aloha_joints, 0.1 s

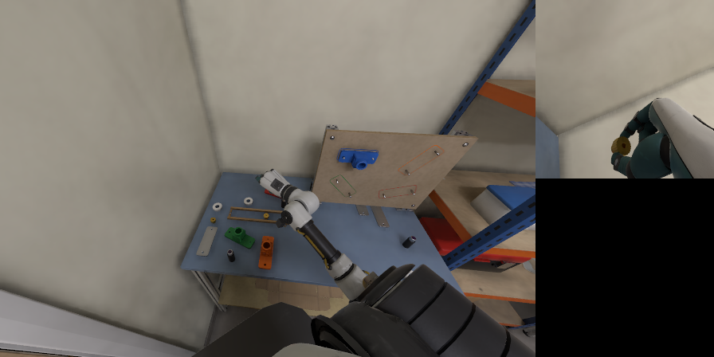R joints -3 25 114 37 -21 -41, 545 -296 1038, 83 -12 -55, 51 56 65, 8, tips 16 32 124, 15 66 125, 6 45 63, -10 42 56, -22 41 51. Torso joints 434. Base. Head -30 42. Camera 64 -46 1544, 64 -37 -67, -50 -87 0
[-0.049, 0.439, 1.982, 0.644, -0.368, -0.723, 0.08, 0.016, 0.032, 0.124, 0.015, 0.066, 0.125, 0.006, 0.045, 0.063, -0.010, 0.042, 0.056, -0.022, 0.041, 0.051, 0.434, 0.000, 0.000, 0.000, -0.521, 0.732]

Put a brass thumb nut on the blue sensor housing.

[-0.050, 0.439, 1.983, 0.643, -0.368, -0.723, 0.00, 0.018, 0.055, 0.116, 0.019, 0.043, 0.118, 0.006, 0.044, 0.063, -0.010, 0.042, 0.057, -0.021, 0.041, 0.051, 0.434, 0.000, 0.000, -0.033, -0.520, 0.732]
